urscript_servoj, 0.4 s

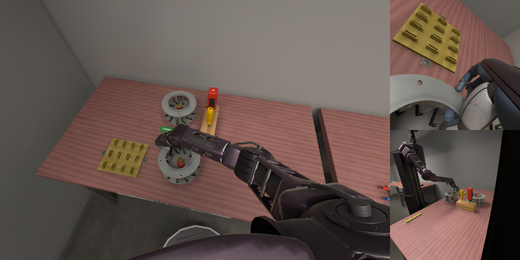R joints 36 13 -63 65 39 -42 -3, 500 23 91, -2 -6 -100, 68 73 -6, 19, tips 14 17 91, 14 59 93, 6 38 52, -8 36 47, -19 35 43. Torso joints 910. Base. Head -14 56. Camera 120 -18 798, 54 -13 -83, -23 -97 0
servoj([0.6206, 0.2322, -1.0910, 1.1370, 0.6735, -0.7396, -0.0466])
rq_move(195)
set_thumb([0.014, 0.017, 0.091])
set_index([0.014, 0.059, 0.093])
set_middle([0.006, 0.038, 0.052])
set_ring([-0.008, 0.036, 0.047])
set_little([-0.019, 0.035, 0.043])
set_torso([0.910])
set_base([0.000, 0.000, 0.0000])
set_head([-0.2361, 0.9860])

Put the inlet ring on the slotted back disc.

servoj([0.6181, 0.2238, -1.0823, 1.1123, 0.6614, -0.7281, -0.0318])
rq_move(242)
set_thumb([0.014, 0.027, 0.087])
set_index([0.016, 0.048, 0.088])
set_base([0.000, 0.000, 0.0002])
